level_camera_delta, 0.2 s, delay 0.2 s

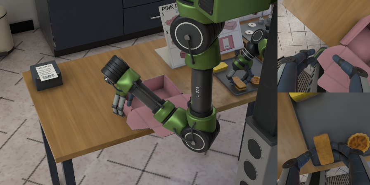R 430 1180 1575, -3 99 10, 97 0 26, 34, tips 0 -25 145, 12 24 146, -12 28 146. L -68 1050 1249, -6 100 3, 49 0 87, 45, tips 0 32 145, 12 -30 146, -12 -30 146. Base. Camera 2009, -1 62 79, 100 1 0

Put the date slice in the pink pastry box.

R466448488500492500485t500504499i500497500m500497499 L500500500500500500501t500500500i500500500m500500500 B500500500
